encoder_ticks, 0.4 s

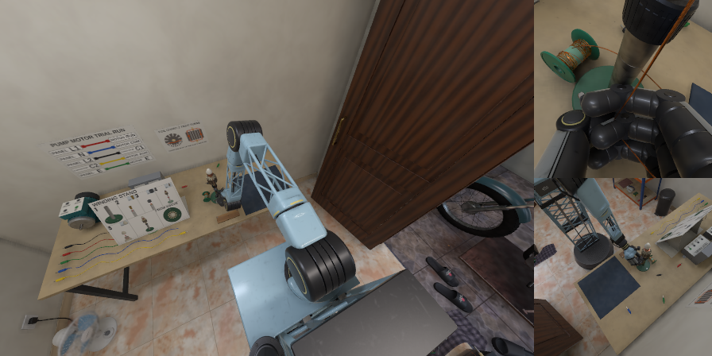R joints 0 78 15 106 3 -52 55, 776 177 26, 75 16 -64, 38 -90 21, 0, tips 0 9 157, 30 -25 123, 0 -18 118, -30 -25 119. Torso joints 750. Base. Camera 9 172 1092, 57 -26 -78, -42 -91 0
2043,2932,2216,3249,2088,1452,2677,0,0,9,157,30,-25,123,0,-18,118,-30,-25,119,750,0,0,2048

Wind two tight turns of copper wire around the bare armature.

2058,2941,2138,3214,1836,1442,2610,0,0,18,149,30,-25,123,0,-23,117,-30,-25,119,749,0,0,2048
